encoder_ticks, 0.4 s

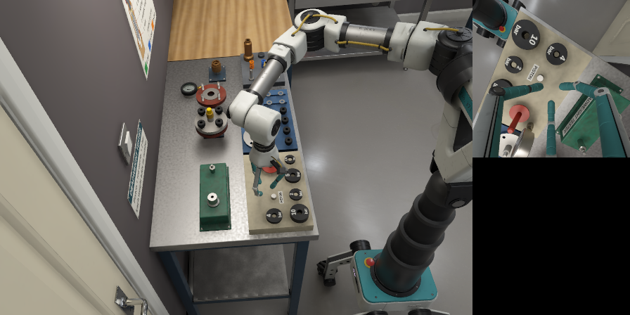R joints 86 34 -96 91 -95 81 -124, 525 -83 106, 1 0 -100, 100 3 1, 36, tips 0 -25 200, 21 12 200, -21 12 200. Torso joints 446. Base. Camera 565 633 1145, 3 -63 -78, -100 2 -6
3023,2438,956,3080,970,2972,632,36,0,-25,200,21,12,200,-21,12,200,446,0,0,2048

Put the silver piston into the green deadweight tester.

3000,2459,943,3136,946,2954,671,36,0,-25,199,21,12,200,-21,12,200,446,0,0,2048
